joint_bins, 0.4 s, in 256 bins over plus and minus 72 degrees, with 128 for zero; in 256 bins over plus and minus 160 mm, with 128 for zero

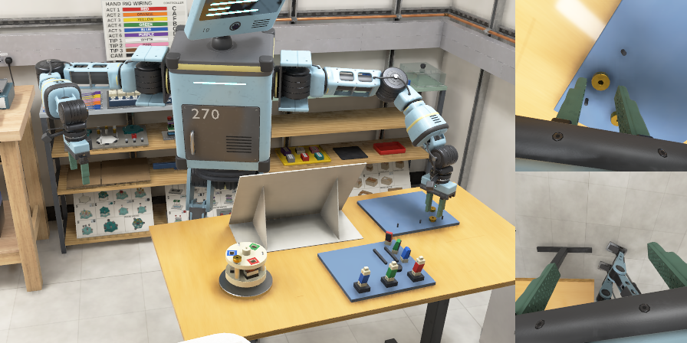R joints 99 92 -91 128 -94 86 91, 304 -431 225, 0 -1 -100, -81 -58 1, 110. L joints 98 103 -125 73 -75 52 -83, 162 748 57, 1 0 -100, -74 -67 -1, 36. Torso joints 496. Base. Camera 1931 186 1074, -89 -3 -45, -4 100 2

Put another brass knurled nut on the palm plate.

128 128 128 128 128 128 128 255 120 120 122 122 142 118 150 84 128 128 128 128
